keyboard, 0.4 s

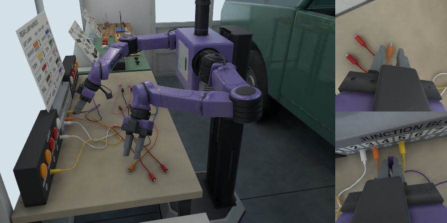R -399 567 1108, -55 83 -10, -18 0 98, 12. L -122 566 775, -20 86 -46, -91 0 41, 30. Base. Camera 626, 0 46 89, 100 0 0

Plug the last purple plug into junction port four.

R> a6 f5 s2 x12
